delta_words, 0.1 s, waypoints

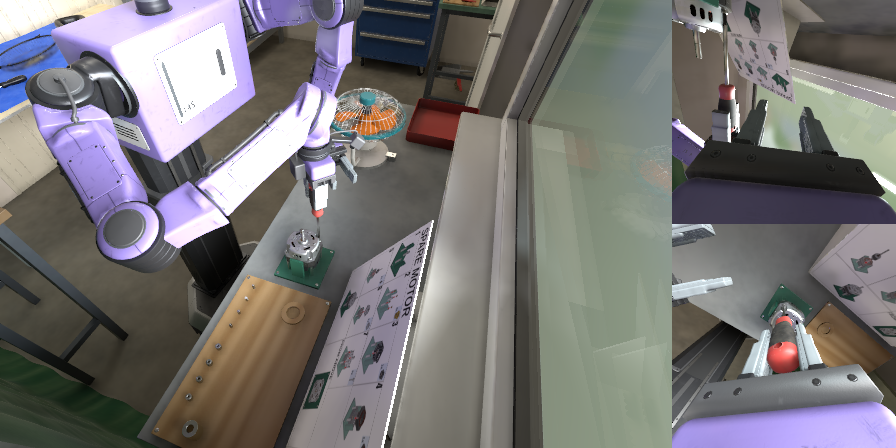R -39 529 528, 0 100 0, 45 0 -89, 33. L 23 581 643, 44 6 -90, 90 1 44, 46. Base. Camera 755, 1 76 65, 100 -1 0

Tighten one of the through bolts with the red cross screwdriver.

R down 1 away 1 cw 50 close 33 L right 1 tipaway 0 B500500500
